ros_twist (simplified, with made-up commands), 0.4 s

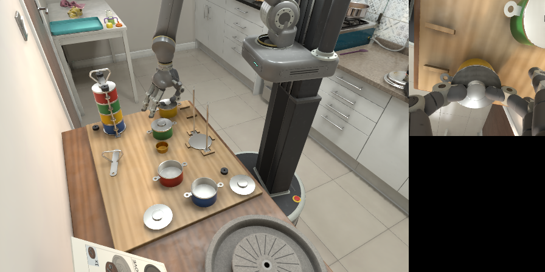R 489 -72 64, 3 -1 -100, 91 41 3, 27, tips 0 -28 154, 30 98 175, 0 23 158, -30 100 174. Base. Camera 569 918 701, -19 -74 -64, -97 24 1

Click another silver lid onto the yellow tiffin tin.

twist: {linear: {x: 0.001, y: 0.000, z: 0.044}, angular: {x: 0.00, y: 0.00, z: 0.00}}
gripper: {position: 0.012}
thumb: {thumb_x: 0.000, thumb_y: 0.000, thumb_z: 0.000}
index: {index_x: 0.000, index_y: 0.000, index_z: 0.000}
middle: {middle_x: 0.000, middle_y: 0.000, middle_z: 0.000}
ring: {ring_x: 0.000, ring_y: 0.000, ring_z: 0.000}
cmd_vel: {linear: {x: 0.000, y: 0.000}, angular: {z: 0.000}}
